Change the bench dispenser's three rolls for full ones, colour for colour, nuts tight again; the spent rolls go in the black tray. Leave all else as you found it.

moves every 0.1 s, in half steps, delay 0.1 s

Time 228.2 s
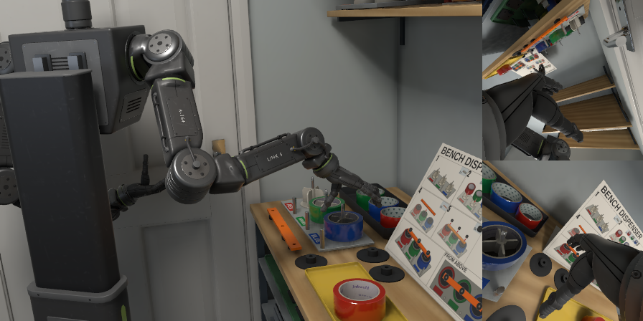C515 R555618557505600500600495503081t512475595i518603596m504604596r489604594l476600576e466578519 L435599622546412516412459525081t513510603i518411604m503410605r489410602l476412586e339594582

R456512355499530499500
R469512352499530499500
R479512351497530497500
R488512348499530496500
R493510351499528496500e477470475
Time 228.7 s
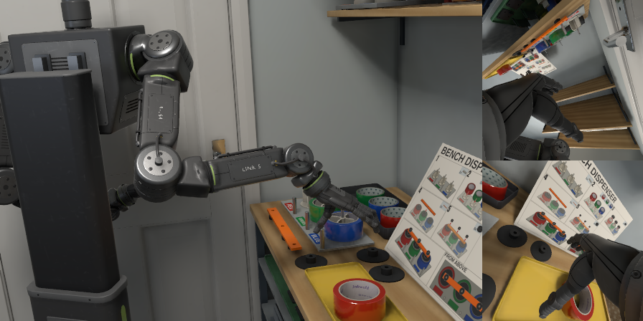C515 R548620529506600499598494483081t512475595i518603596m504604596r489604594l476600576e451574513 L435599622546412516412459525081t513510603i518411604m503410605r489410602l476412586e339594582

R496510354499528496500
R497510364499526496500
R498510382497522497500
R497512405499518499500
R498516439499512499500
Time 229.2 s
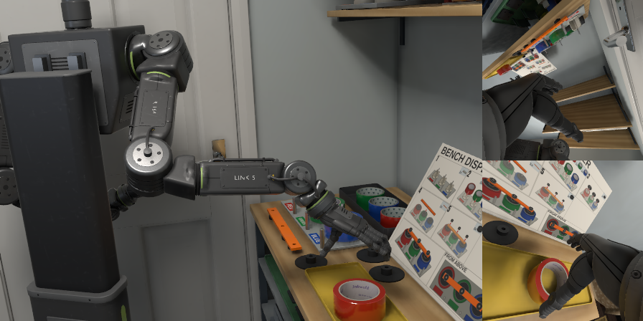C515 R547623503508600498594492467081t512475595i518603596m504604596r489604594l476600576e448569509 L435599622546412516413459525081t513510603i518411604m503410605r489410602l476412586e339594582

R497520467
R498516489
hold
hold
hold
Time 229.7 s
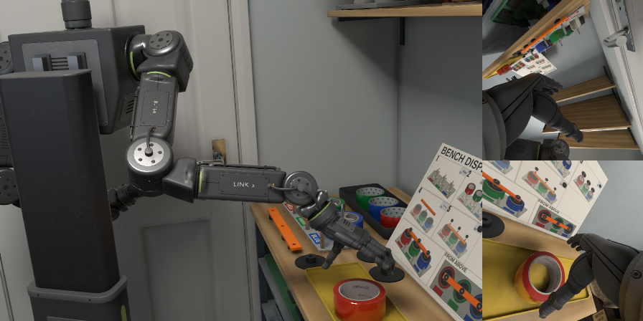C515 R547626497508600497593491463081t512475595i518603596m504604596r489604594l476600576e448569509 L435599622546412516413459525081t513510603i518411604m503410605r489410602l476412586e339594582

hold
hold
hold
R501498504
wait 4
R500524506
R501548507
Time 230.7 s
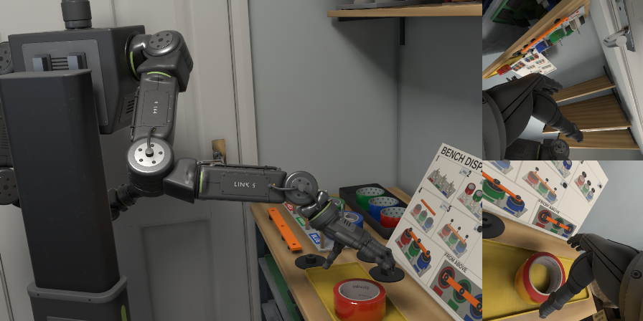C515 R548626497508600497593491463081t512475595i518603596m504604596r489604594l476600576e449569509 L435599622546412516412459525081t513510603i518411604m503410605r489410602l476412586e339594582

R502568509
R501572507
R500562506
R498546504
hold
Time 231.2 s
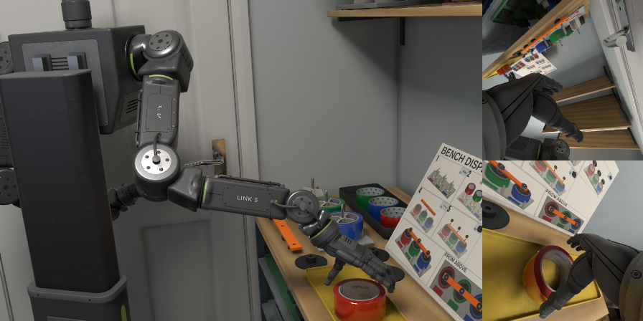C515 R548637498508600497593491463081t512475595i518603596m504604596r489604594l476600576e451574513 L435599622546413516413459525081t513510603i518411604m503410605r489410602l476412586e339594582

R500512503
R499504501
Rt500502501i500497502m500498502r500497502l500497503
Rt501500500i500491506m500492506r500492506l501492507
Ri500488508m500489508r500488508l501489509
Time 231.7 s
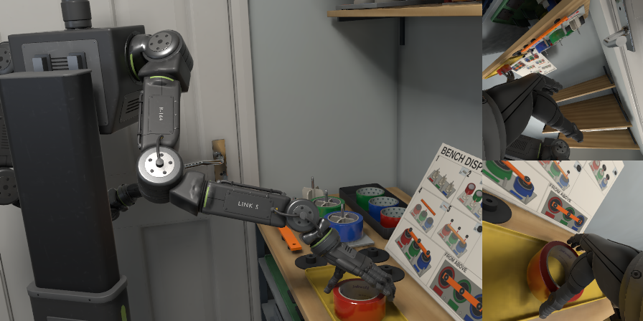C515 R548640498508600497593491463081t512475595i518603596m504603596r489603594l476600576e452575514 L435599622546412516412459525081t513510603i518411604m503410605r489410602l476412586e339594582

Ri500488507m500488507r500488506l500489508
Rt500502501i500496502m500497501r500494503l500496503
Rt500510505i500493502m500501498
Rt500509505i500494502m500501498
Rt500504502i500494501
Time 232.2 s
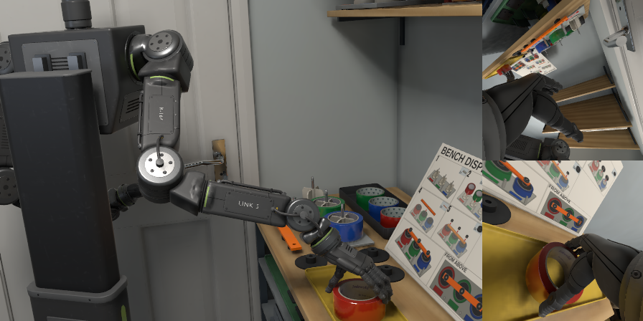C515 R549640498509600497593491464081t513477596i518596601m504594603r489591602l476589585e452575514 L435599622546412516412459525081t513510603i518411604m503410605r489410602l476412586e339594582

Ri500493502
Rm500500499r500498501
Rt500501501i499492503m500498501r500497501l500499501
Rt500505503i499491504m500497502l500497502
hold
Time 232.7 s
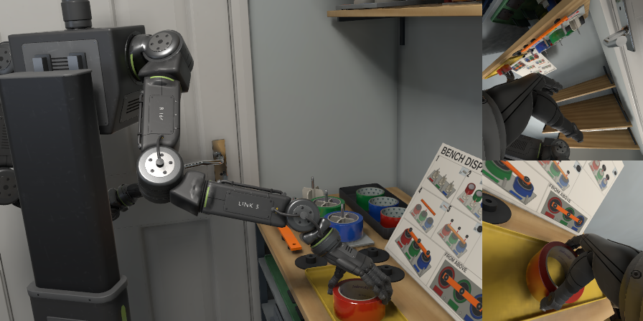C515 R548640498508600497593491463081t513481598i518595601m504595601r489591602l477589585e452575514 L435599622546412516413459525081t513510603i518411604m503410605r489410602l476412586e339594582

Rt501507503i500488504m500496501
hold
Rt501508503i499485505r501497501
hold
Rt501509503i499484505m499495501r501496501
hold
Rt501510503i499482505m500494502r500495501
Rt501511503i499481505m500493501
hold
Rt501513503i499480505
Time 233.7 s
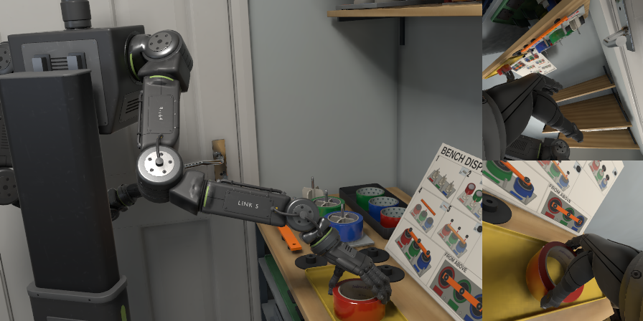C515 R548640498508600497593491464081t513483600i518595601m504594603r489591602l477587587e452575514 L434599622546412516412459525081t513510603i518411604m503410605r489410602l476412586e339594582

hold
R500500503t500515504i499478506m500492502r501494502
R500484503
R500462503t500516504i499476506m500491502
R499422501
R498388504
R496366520t497516504r501494501
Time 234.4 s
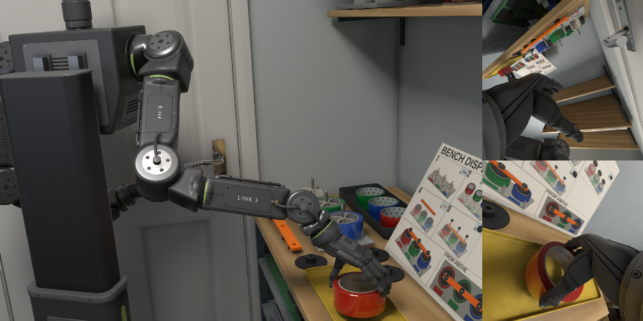C515 R548634498508600497593491463081t515483600i518594602m503593603r489590602l477587587e451574513 L435599622546413516413459525081t513510603i518411604m503410605r489410602l476412586e339594582

R497362544500496500500
R497386579500482500500t496516504
R497416612500468500500
R494450638500460500500
R494472653500456500500t495516504i500476505r502493502
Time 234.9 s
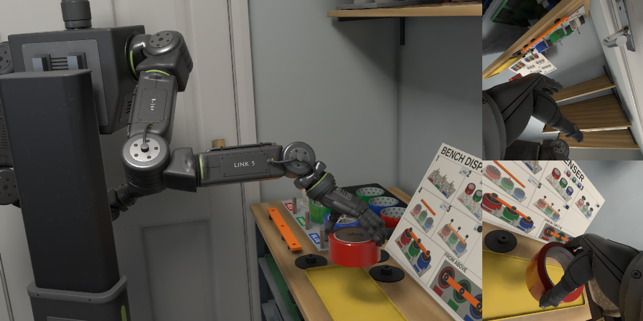C515 R548612509509600497595491472081t514483600i518594602m503593603r489590602l477587587e447567508 L435599622546412516412459525081t513510603i518411604m503410605r489410602l476412586e339594582

R493486661501456501500
R493492664501456501500e529512508
R493494664501458501500e538516511
R493496664500458500500e545520513
R493496664500458500500
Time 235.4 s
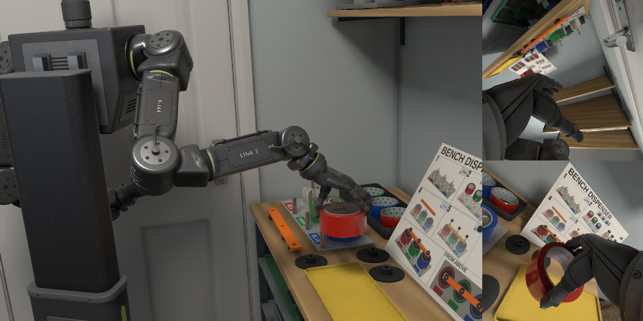C515 R547610539509600499600491499081t513483600i518594602m504593603r489590602l477587587e450568509 L435599622546412516412459525081t513510603i518411604m503410605r489410602l476412586e339594582

R493496664501456499500
R493496664503456500500
R493494664503456500500
R493494664501458501500
R493494661500458500500
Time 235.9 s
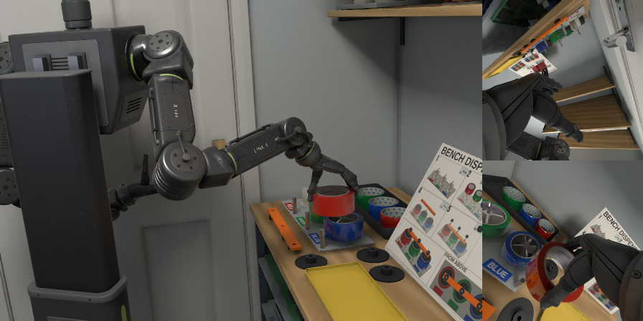C515 R546610570509600502596491526081t513482600i518594602m504593603r489590602l477587587e462574513 L435599622546413516413459525081t513510603i518411604m503410605r489410602l476412586e339594582

R493496661500458500500t497516504i499475505m500492501r501492502
R493496661500458500500
R493496661500458500500
R493494661501458499500e597510573
R493494661503458500500
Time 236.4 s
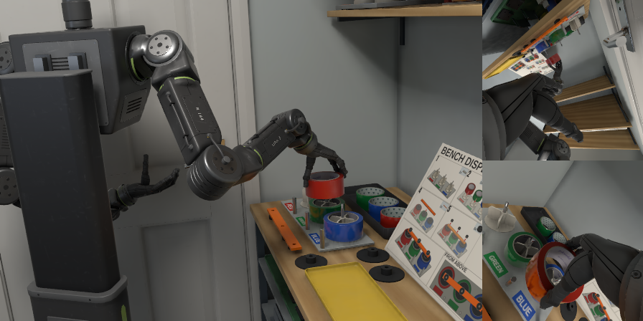C515 R546610600507600504586492551081t513482600i518593602m504593603r489590603l477587587e478579524 L435600622546413516413459525081t513510603i518411604m503410605r489410602l476412586e339594582

R493492661503458500500
R493494661501458501500
R493494661500458500500
R495494657501458499500
R495494648501460499500
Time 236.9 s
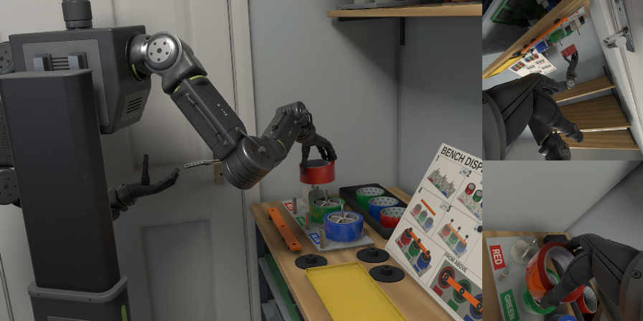C515 R545610631506600505569492572081t513482600i518593602m504593603r489590603l477587587e496579541 L435600622546413516413459525081t513510603i518411604m503410605r489410602l476412586e339594582

R495500627501466499500
R496506602503474500500
R497514565503482500500
R497520535t498517504i498474505
R495518513
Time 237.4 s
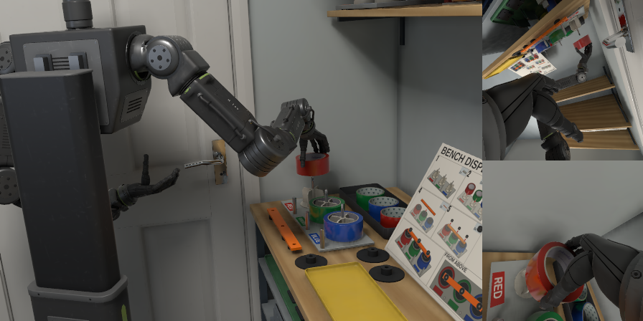C515 R545611652505600507553492584081t513482600i518593602m504593603r489590603l477587587e505578558 L435600623546413516413459525081t513510603i518411604m503410605r489410602l476412586e339594582

hold
hold
hold
hold
hold
R499496499
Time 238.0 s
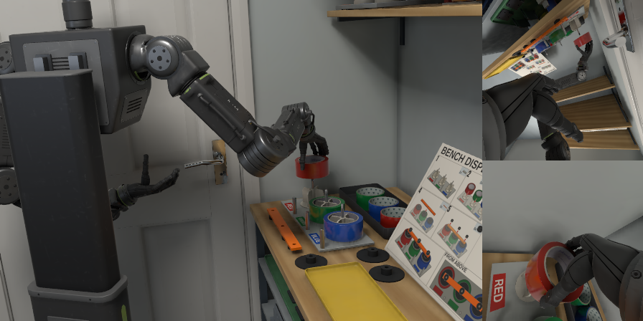C515 R544613653504600507552491585081t514483600i518593602m504593603r489589603l477587587e505579559 L435600623546413516413459525081t513510603i518411604m503410605r489410602l476412586e339594582

hold
R499496496
hold
hold
R497494497
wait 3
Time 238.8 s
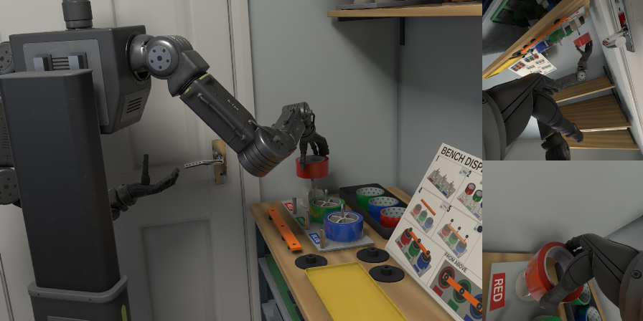C515 R544613652504600507552491585081t514483600i518593602m504593603r489589603l477587587e505578559 L435600622546413516413459525081t513510603i518411604m503410605r489410602l476412586e339594582

Rt496517504i499475505m501492501r501491502
R497510500
R497532500
R497552500
R499562499
R499560499
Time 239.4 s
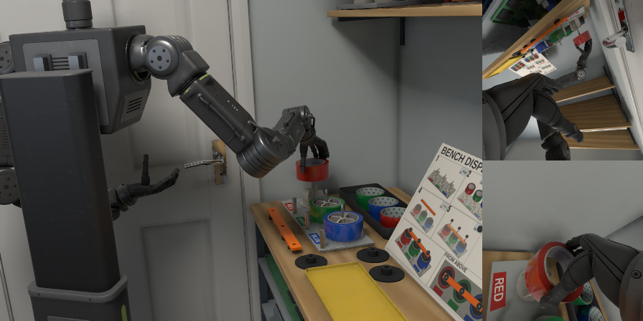C515 R544617653504600508552491585081t514483600i518594602m504593603r489589603l477587587e504579560 L435600622546413516413459525081t513510603i518411604m503410605r489410602l476412586e339594582

R499552499
R499544499
R496540498
R496544498
R496548498
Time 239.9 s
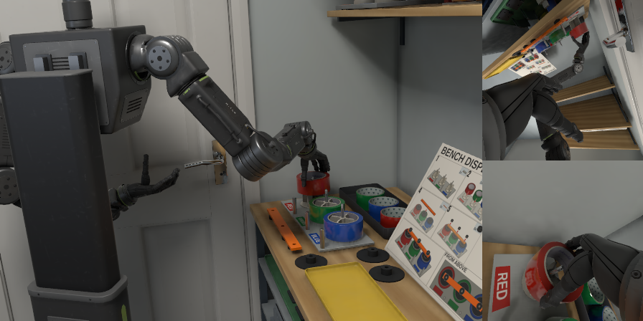C515 R545627653504600507552491585081t514483600i518593602m504593603r489589603l477587587e501582561 L435600622546413516413459525081t513510603i518411604m503410605r489410602l476412586e339594582

R499548499
R499542499
R499528499
hold
R497504500
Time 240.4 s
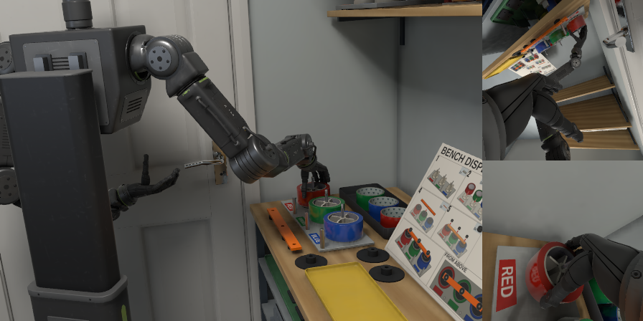C515 R545636653504600507552492585081t514483600i518593602m504593603r489589603l477587587e499583563 L435600622546413516413459525081t513510603i518411604m503410605r489410602l476412586e339594582

hold
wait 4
Rt497508503i500487504m500496501r501496501
R499496499t501500500i500500501m500500501r500500501
Rt500499499i500501499m500501499r500501500l500501500
R499494499t500500499i500501499m500502498r500502499l500502499
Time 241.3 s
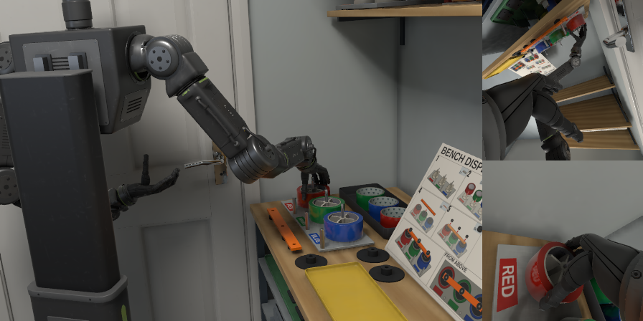C515 R545637653504600508552491585081t514481599i518596601m504594603r489590603l477587587e499584563 L435600622546413516413459525081t513510603i518411604m503410605r489410602l476412586e339594582

R497494500t499499499i500500499m500502498r500502498l500503498
R496494498t499498499i500504497m500503498r500503498l500504498
R496494498t499494496i500509493m500507496r500511493l500508494
R497490497t497494496i500511491r501509494l499511491
R499474499t497497497i500508493r501508494
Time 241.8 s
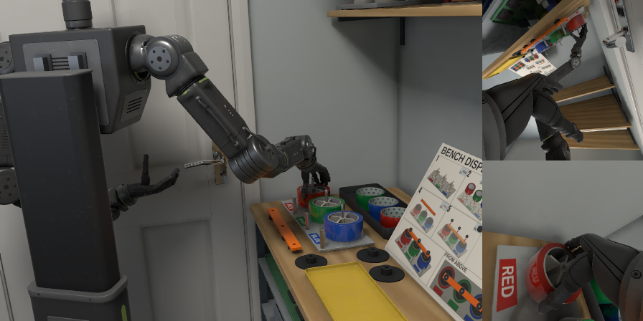C515 R545636653504600508552491585081t513476596i518599599m504599599r489597598l477592583e499584563 L435600622546413516413459525081t513510603i518411604m503410605r489410602l476412586e339594582

R499458499t500501500i500500498m499502499
R497452500
R496458498
R496472498
hold
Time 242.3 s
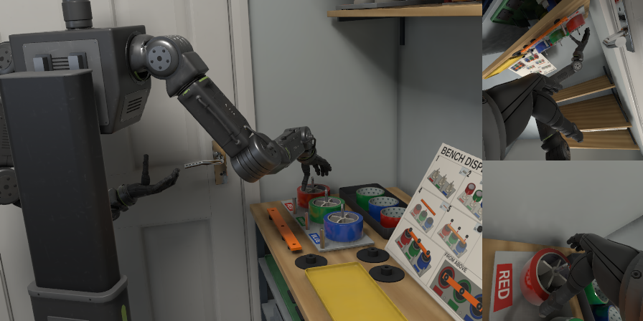C515 R545630653504600508552491585081t513476595i518602596m503602598r490603594l476599577e501582561 L435600622546413516413459525081t513510603i518411604m503410605r489410602l476412586e339594582

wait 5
R497498500
hold
hold
Ri500499501
Rt500503502i501496503m501498501r500493503l500499501
Rt501507505i501492506m501494504r499466504l501483510
Rt501511507i502489507m502490506r501437484l504450508
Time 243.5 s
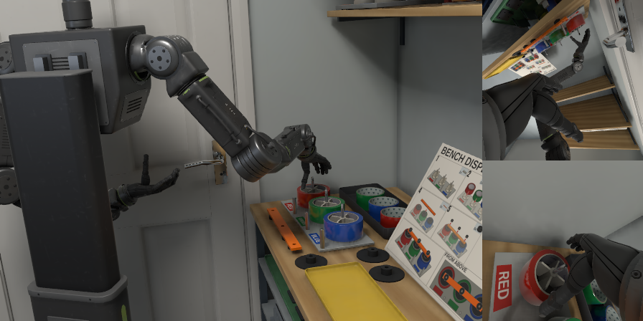C515 R545629653504600507552491585081t513476596i518601597m503602598r490601595l476599577e501582561 L435600622546413516413459525081t513510603i518411604m503410605r489410602l476412586e339594582

Rt500511506i501490506m502489506r502441463l506437485
Rm501492504r503466462l505452464
Rr502491475l503480467
Rl501498485
Rr500500495l501500495
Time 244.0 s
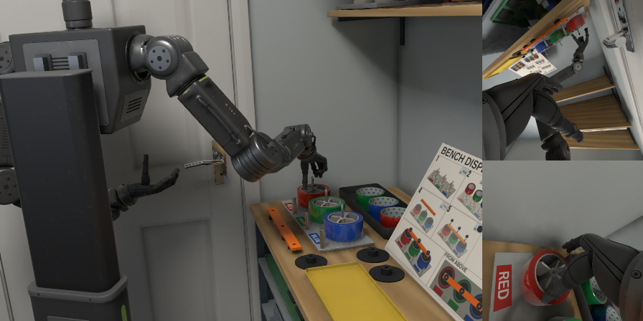C515 R545629653504600508552491585081t513489603i520589604m505590605r491534560l481532556e501582561 L435600622546413516413459525081t513510603i518411604m503410605r489410602l476412586e339594582

R496484498t500505501i500495501m500494500l501500497
R496460496t500511501i500489501m500489500
R495432480500502500500t500511501i500488501m500488500
R492410456500508500500t500513500i501489500m500488500
R486414423499516501500t500512500i501489500m500488500
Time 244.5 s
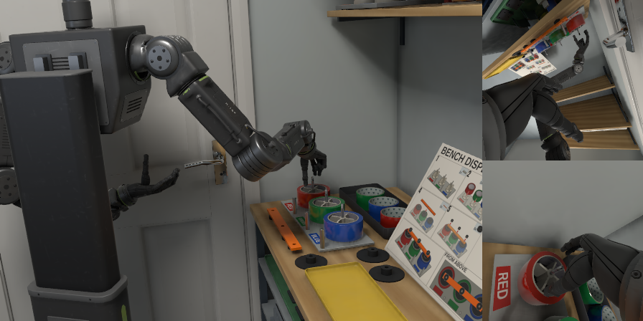C515 R544624652505600508552491585068t513498604i519579606m505580605r492534555l482533550e502581560 L435600623546413516413459525081t513510603i518411604m503410605r489410602l476412586e339594582

R482440392499524501500t500513500i500490500m500488500
R477474369497530503500t500506500i500491500m500495500
R476502356497532503500t500505500i500495500m500495500
R476518353496534504500t500499500i500499500m500499500
R476528350496534504500t500507499i500497499m500495499r500500499l500500499
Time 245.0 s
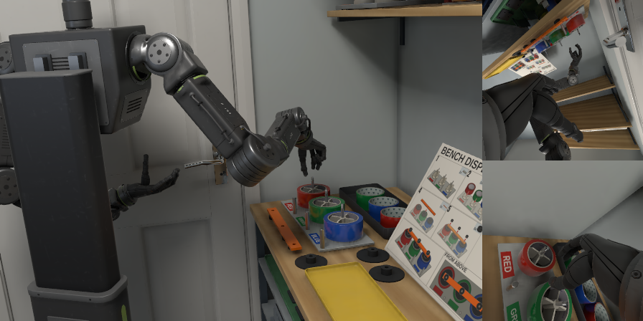C515 R542614633504600507564492576041t513512604i520565606m505567605r492534555l482533550e498579543 L435600622546412516413459525081t513510603i518411604m503410605r489410602l476412586e339594582

R476530350496534504500t500501500i500499500m500498500r500499500l500501500
R478532349497532503500t500506500i500496500m500497500r500499500
R478532349497532503500t500499500i500501500m500500501r500500501l500500501
R478532349496532501500i500501500
R478532349494534503500m500501500
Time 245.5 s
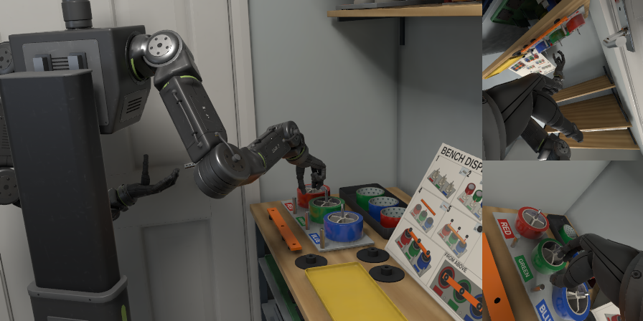C515 R538620606503600505579495561033t513517604i520562605m505563605r492533555l482533550e480578524 L435600622546412516413459525081t513510603i518411604m503410605r489410602l476412586e339594582

R476530350494534503500
R476532350496534504500
R476532350497532503500l500500499
R478534355497532503500
R479536362497532503500
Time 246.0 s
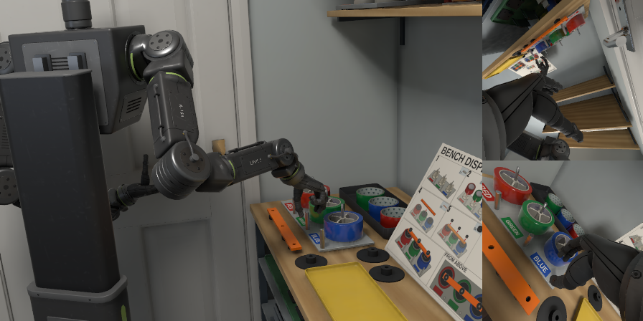C515 R534626577501600502590498543037t513515604i520564605m505564605r492534556l482533551e461573512 L435600622546412516412459525081t513510603i518411604m503410605r489410602l476412586e339594582

R482544386496528501500
R486554420
R491556454
R495550480
R498536491
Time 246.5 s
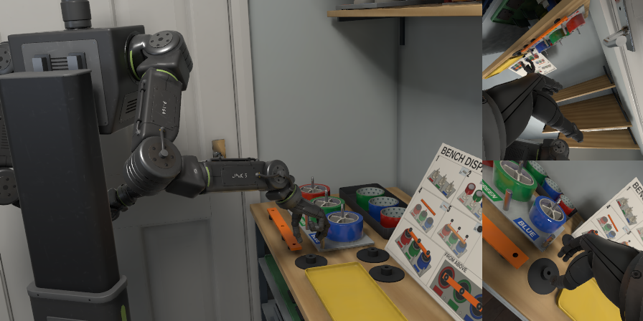C515 R531635557500600500596499528037t513515604i520564605m505564605r492534556l482533550e449569509 L434599622546412516412459525081t513510603i518411604m503410605r489410602l476412586e339594582

R499520499
hold
hold
hold
hold
hold
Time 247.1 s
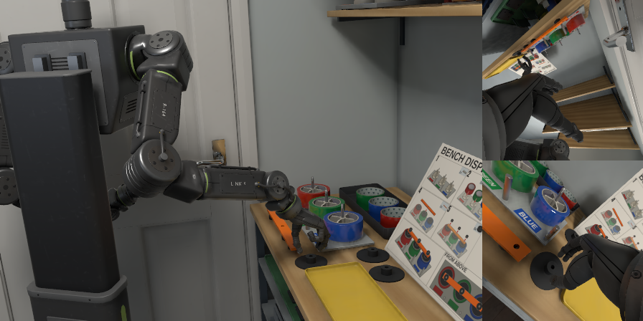C515 R530639556501600500596499528037t513515604i520564605m505564605r492534556l482533550e449571510 L435599622546412516412459525081t513510603i518411604m503410605r489410602l476412586e339594582

R500500503
R501500504
hold
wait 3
R501514504t500501500i500499500m500499500
R503526506t500507499i500496499m500497499r500500499
